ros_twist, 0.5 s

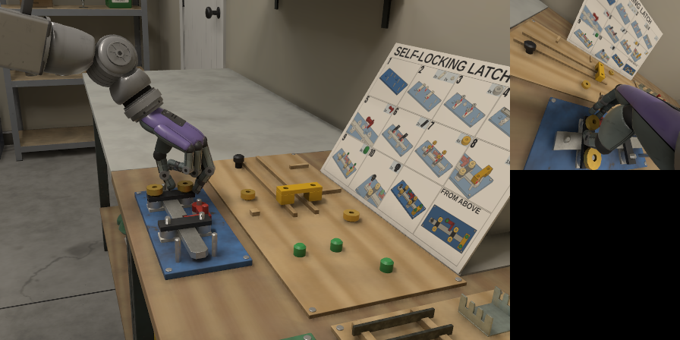R 279 597 45, 0 -2 -100, 77 64 -1, 30, tips 15 25 122, 24 70 123, 6 70 123, -8 32 78, -18 32 70. Base. Camera 920 86 376, -64 68 -35, 72 69 3

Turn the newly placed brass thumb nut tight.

twist: {linear: {x: 0.001, y: -0.001, z: 0.001}, angular: {x: 0.01, y: 0.01, z: 1.70}}
gripper: {position: 0.030}
thumb: {thumb_x: 0.000, thumb_y: 0.000, thumb_z: 0.000}
index: {index_x: 0.000, index_y: 0.000, index_z: 0.000}
middle: {middle_x: 0.000, middle_y: 0.000, middle_z: 0.000}
ring: {ring_x: 0.000, ring_y: 0.000, ring_z: 0.000}
little: {little_x: 0.000, little_y: 0.000, little_z: 0.000}
cmd_vel: {linear: {x: 0.000, y: 0.000}, angular: {z: 0.000}}
